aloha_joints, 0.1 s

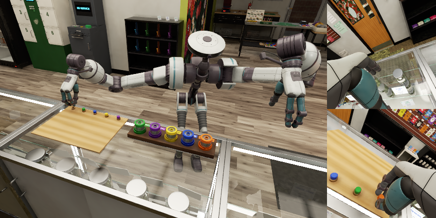R joints 2 66 79 99 72 -94 -1, 435 -831 58, 4 -1 -100, 94 -33 4, 8, tips 21 41 153, 34 68 155, 9 71 154. L joints 146 39 -73 87 76 -95 45, 832 172 264, 0 0 -100, -100 0 0, 119, tips 21 14 152, 30 -130 154, 6 -130 154. Torso joints 281. Base. Camera 1462 -301 678, -84 2 -54, 1 100 2
[2.546, 0.674, -1.277, 1.513, 1.331, -1.657, 0.794, 1.00, 0.021, 0.014, 0.152, 0.030, -0.130, 0.154, 0.006, -0.130, 0.154, 0.038, 1.154, 1.384, 1.725, 1.253, -1.643, -0.010, 0.07, 0.021, 0.041, 0.153, 0.034, 0.068, 0.155, 0.009, 0.071, 0.154, 0.281, 0.000, 0.000, 0.000]

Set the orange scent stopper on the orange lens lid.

[2.546, 0.674, -1.277, 1.512, 1.331, -1.657, 0.793, 1.00, 0.021, 0.014, 0.152, 0.030, -0.130, 0.154, 0.006, -0.130, 0.154, 0.045, 1.175, 1.359, 1.805, 1.258, -1.658, 0.090, 0.00, 0.022, 0.049, 0.151, 0.033, 0.063, 0.153, 0.009, 0.067, 0.153, 0.281, 0.000, 0.000, 0.000]
